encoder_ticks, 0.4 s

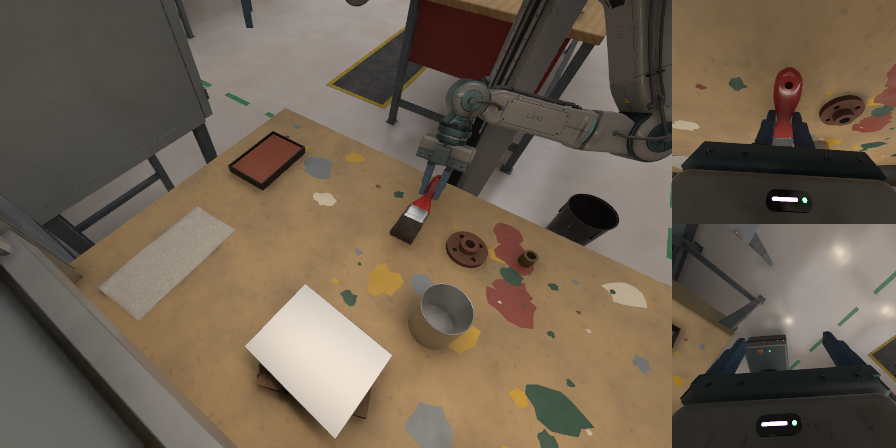R joints 48 0 67 0 -115 0, 725 -240 204, 0 0 -100, 0 -100 0, 110. L joints -24 35 128 6 -92 63, 341 431 65, 25 37 -90, -71 70 9, 23. Torso joints 915. Camera 653 861 596, -12 -57 -81, -98 17 2
2596,2048,2815,2048,734,2048,110,1771,2441,3509,2115,1005,2762,23,915

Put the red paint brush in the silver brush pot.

2596,2048,2816,2048,733,2048,110,1817,2597,3513,2261,928,2616,0,915
